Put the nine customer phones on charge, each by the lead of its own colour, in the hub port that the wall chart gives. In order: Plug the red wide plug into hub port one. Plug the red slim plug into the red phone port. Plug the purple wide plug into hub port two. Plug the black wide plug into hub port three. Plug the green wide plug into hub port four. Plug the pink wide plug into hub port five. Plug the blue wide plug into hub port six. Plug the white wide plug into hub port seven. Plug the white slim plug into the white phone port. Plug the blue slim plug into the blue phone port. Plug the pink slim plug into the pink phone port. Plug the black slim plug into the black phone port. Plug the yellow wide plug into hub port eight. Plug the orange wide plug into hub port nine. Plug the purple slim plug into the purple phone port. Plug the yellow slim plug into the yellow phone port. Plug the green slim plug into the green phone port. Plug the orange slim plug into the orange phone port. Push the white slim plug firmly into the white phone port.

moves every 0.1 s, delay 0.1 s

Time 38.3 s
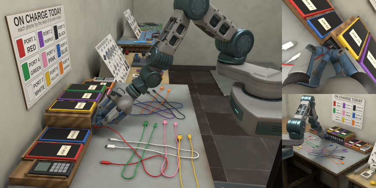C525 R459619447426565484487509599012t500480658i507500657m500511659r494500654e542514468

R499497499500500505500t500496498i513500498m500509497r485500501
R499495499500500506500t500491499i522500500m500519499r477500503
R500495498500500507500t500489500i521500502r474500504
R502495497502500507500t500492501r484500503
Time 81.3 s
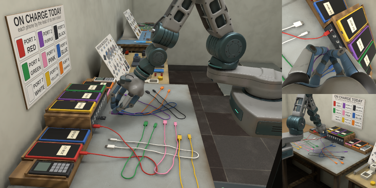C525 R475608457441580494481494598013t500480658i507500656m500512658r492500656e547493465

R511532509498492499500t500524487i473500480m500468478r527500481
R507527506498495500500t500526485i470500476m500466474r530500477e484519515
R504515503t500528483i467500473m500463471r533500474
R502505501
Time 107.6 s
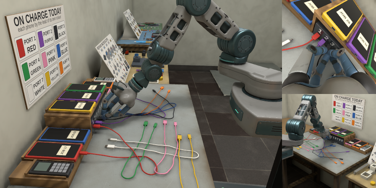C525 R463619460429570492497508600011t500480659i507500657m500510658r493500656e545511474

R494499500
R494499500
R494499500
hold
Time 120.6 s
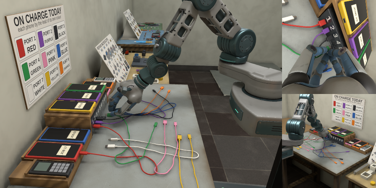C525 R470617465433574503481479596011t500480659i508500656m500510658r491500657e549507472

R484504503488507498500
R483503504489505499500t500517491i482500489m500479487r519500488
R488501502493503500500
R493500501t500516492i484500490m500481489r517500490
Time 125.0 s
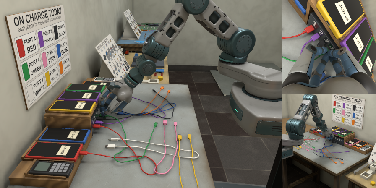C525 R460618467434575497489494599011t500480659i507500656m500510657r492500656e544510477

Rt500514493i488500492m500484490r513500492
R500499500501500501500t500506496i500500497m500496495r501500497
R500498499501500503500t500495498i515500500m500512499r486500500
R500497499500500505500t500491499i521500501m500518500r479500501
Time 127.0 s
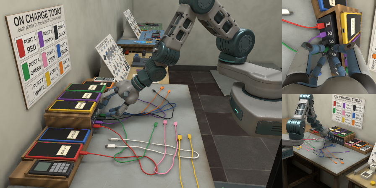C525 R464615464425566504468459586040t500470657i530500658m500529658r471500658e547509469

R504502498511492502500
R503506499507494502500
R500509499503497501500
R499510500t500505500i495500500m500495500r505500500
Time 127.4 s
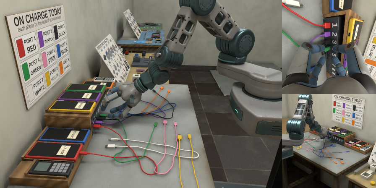C525 R466615463423563505461446575040t500470657i529500657m500529658r471500658e547511466

R499506500
R500503501t500505500m500495500r505500500
R500502500t500505500i495500500m500494500r505500500
Rt500505500i495500500m500495500r505500500
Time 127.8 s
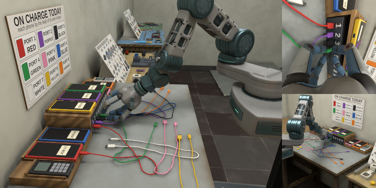C525 R465618463423563505460446574031t500475657i525500657m500525658r475500658e545513465

R500501500t500505500m500495500r505500500
Rt500505500i495500500m500494500r505500500
R500501500t500505500i495500500m500494500r505500500
Rt500505500i495500500m500494500r505500500
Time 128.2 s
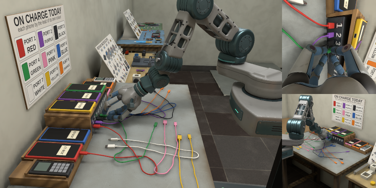C525 R465619463423563505460446574019t500481657i520500657m500519658r480500658e545513465

R499500500t500505500i495500500m500494500r505500500
Rt500505500i495500500m500494500r505500500
R499500500t500505500i495500500m500494500r505500500
R499500500t500505500i495500500m500494500r505500500
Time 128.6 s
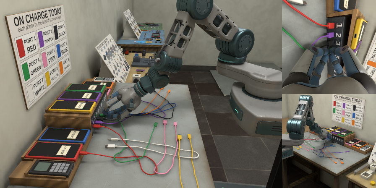C525 R465619463423563505460446574007t500487658i514500657m500512658r486500658e544513465

R498500501t500506500i495500500m500493500r501500500
Rt500506499i494500499m500492499
R498500500i492500499m500491498r500500499
Rt500502498i491500498
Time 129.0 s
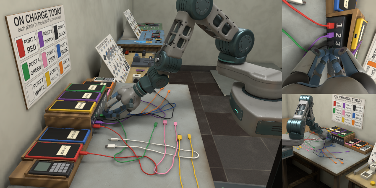C525 R465619463423563505460446574001t500490659i513500659m500510660r486500659e544514465

R497500501t500504498i495500497r504500498
Rt500508496i490500494m500488493r509500496
R497499501t500510496i488500493m500486492r511500495
Rm500486492r511500495
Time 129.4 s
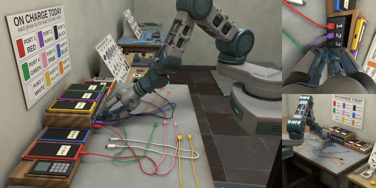C525 R465619463423564505460446574000t500490659i512500660m500508661r487500658e544514465

hold
R497500502501501501500t500508496m500487493
Ri489500494r509500495
hold
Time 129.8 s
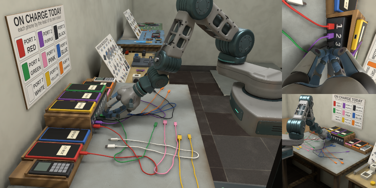C525 R465619463423564505460446574000t500491659i512500659m500508660r488500658e544514465

R496499502m500488493
R494499502i490500494
R493499502
R492499503t500507496
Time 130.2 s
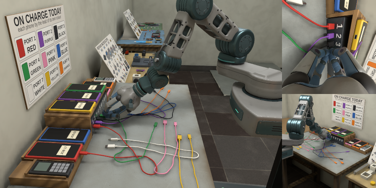C525 R464619463423564505460446574000t500491659i512500659m500508660r488500658e544514465

R492499503i490500494r508500495
R492498503m500489493
R492498503t500508496m500488493
R492498504
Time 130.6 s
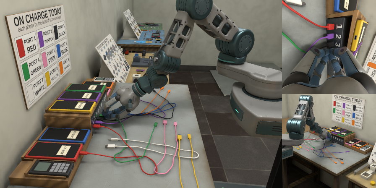C525 R464619463423564505459446574000t500490659i512500658m500508659r487500657e544514465

R491497504i489500495r509500496
hold
Rt500508496m500487494
hold
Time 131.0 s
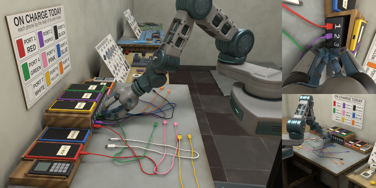C525 R463619463423564505460446574000t500490658i512500658m500508659r488500657e543513466

hold
R500500501500500501500t500509496i488500494r510500496
R500499502t500508496
R500498502t500504498i493500496m500493495r505500497
R501496502t500495499i501500498m500504497r498500499
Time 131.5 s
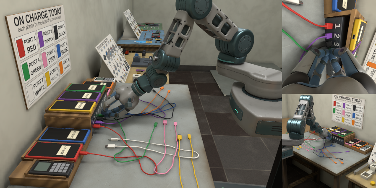C525 R463619463423564505460446574000t500491658i512500659m500508660r488500658e544513466

R503493501t500490499i507500499m500512498r493500499
R506489500i507500499r493500500
R509484499t500493500i506500500
R510481500
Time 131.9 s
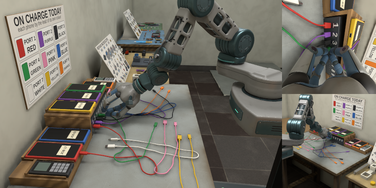C525 R465615464423563505460446574014t500483657i517500657m500516658r483500657e546511466

R506487500
hold
R500500499
hold
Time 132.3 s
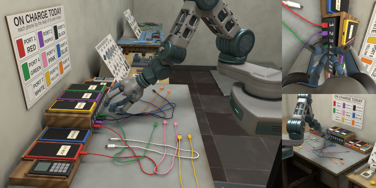C525 R467610464423563505460445574021t500480657i520500658m500520658r480500658e550506467

R501499499500501500500i501500500m500501500
R505496498500505500500
R511493496500509500500
R516489495499514500500
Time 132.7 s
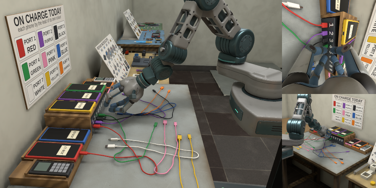C525 R468610463423563508462446575022t500480657i520500658m500520658r480500658e551506466

R519486495499517501500
R520486494499518501500
R521488494500519500500
R521491495500520500500
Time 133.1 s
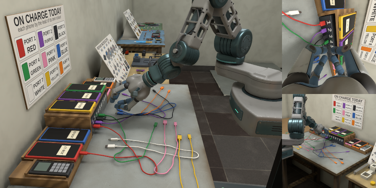C525 R476604461426563523480447583022t500480657i521500658m500521658r480500658e556503457

R521494494499519501500
R521496494499519501500
R521497494500519501500
R521499494500519501500
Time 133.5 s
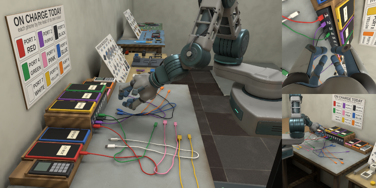C525 R485601459435563541504449586022t500480657i521500658m500521658r480500658e559503449

R521500494500519500500
R521501495500520500500
R521502494500520501500
R521503494499519501500
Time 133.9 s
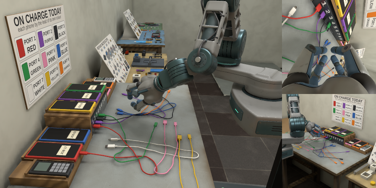C525 R495601457448563557528449581022t500480657i521500658m500521658r480500658e560506441

R521504495499519501500
R521505495500519501500
R520506494500518500500
R520506495500518500500
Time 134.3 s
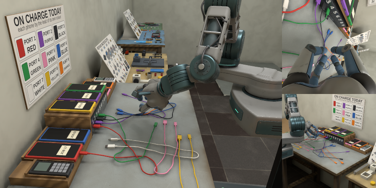C525 R504602455464563569551451571022t500480657i521500658m500521658r480500658e559509434

R520507496500519501500
R520509495500519501500
R520511495500519501500
R520514496500518501500
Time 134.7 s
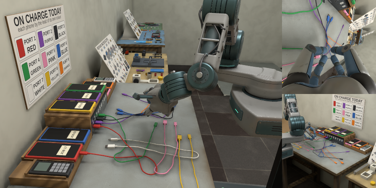C525 R514606453483563576569452555022t500480657i521500658m500521658r480500658e556514428

R520517496500518501500
R520518496500518501500
R519518496500517501500
R515515497499514500500e498524504
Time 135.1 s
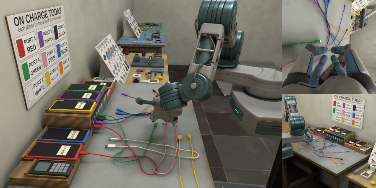C525 R523612451503562578582453534022t500480657i521500658m500521658r480500658e553520425

R511512498499511500500e501523507
R507507500
R502502500500502500500
hold
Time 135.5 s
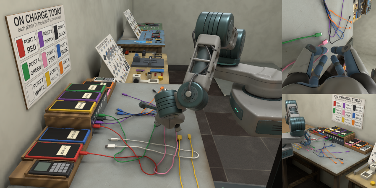C525 R528618450515563577586454521022t500480657i521500658m500521658r480500658e553528427

hold
R511500497500499500500e513503503
R523500494499497500500e523504505
R527500493499496500500e526505504
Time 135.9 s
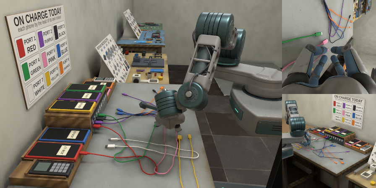C525 R530618450515563577586454521022t500480657i521500658m500521658r480500658e554529427

R522500494500497500500e522505502
R513501496
hold
R500500500
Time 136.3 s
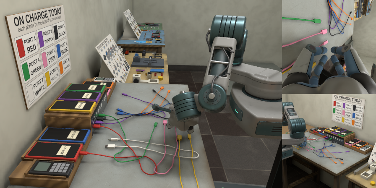C525 R539618447511563577586455525022t500480657i521500658m500521658r480500658e564530428

hold
hold
R500500500500502500500
R500500500500504500500
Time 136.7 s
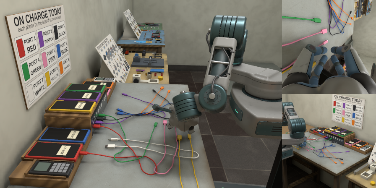C525 R539618447512563577586454524022t500480657i521500658m500521658r480500658e563530428

R499499500500505500500e497506501
R499499500500504500500
hold
hold
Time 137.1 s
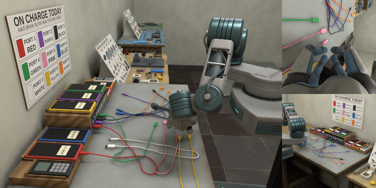C525 R539617447517563576587454519022t500480657i521500658m500521658r480500658e562532428

hold
R496491502
R490483504
R481488506
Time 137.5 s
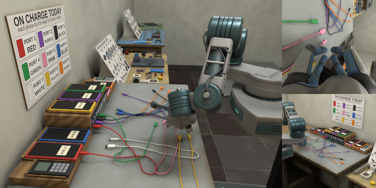C525 R538615447516563576587454519022t500480657i521500658m500521658r480500658e561531428

R475499507
R479510506
R488515503500500500500
R496511502
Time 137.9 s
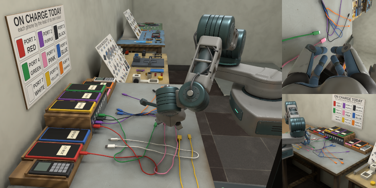C525 R529616450517563576587454519022t500480657i521500658m500521658r480500658e554530428

R499504501
hold
hold
R496502509
R492505518
